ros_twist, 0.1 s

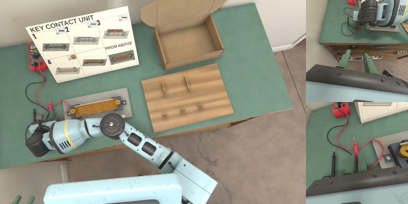R 736 -129 24, 54 -52 -66, -70 -72 0, 8. L 533 160 154, 41 -65 -64, -85 -53 0, 40. Base. Camera 230 -237 1049, 13 -21 -97, -82 -57 1

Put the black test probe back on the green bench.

right_twist: {linear: {x: 0.003, y: -0.004, z: -0.020}, angular: {x: 0.00, y: 0.00, z: 0.00}}
right_gripper: {position: 0.000}
left_twist: {linear: {x: 0.000, y: 0.000, z: 0.000}, angular: {x: 0.00, y: 0.00, z: 0.00}}
left_gripper: {position: 0.040}
cmd_vel: {linear: {x: 0.000, y: 0.000}, angular: {z: 0.00}}
